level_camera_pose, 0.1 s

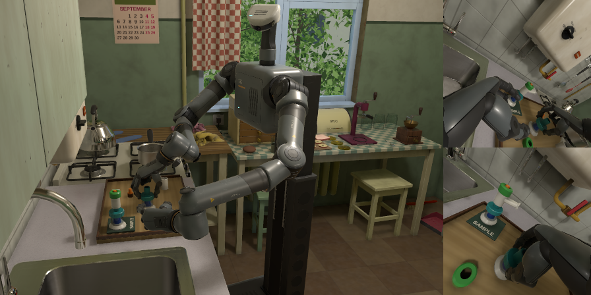R -263 649 1320, -4 100 0, -99 -4 -16, 40, tips 18 18 123, 26 75 125, 6 75 124, -14 43 56. L -200 588 1107, -16 20 97, 97 -15 20, 35, tips 17 -11 124, 27 -81 125, 6 -44 75, -13 -40 67. Camera 726, 1 33 94, 100 -2 0
R434662580496600500401496484040t500500500i500500500m500500500r500500500 L450647527484520597597485520035t500500500i500500500m500500500r500500500

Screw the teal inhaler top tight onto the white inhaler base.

R434662580496600499408496461025t505541486i498478494m500479493 Lm500500499r500500499
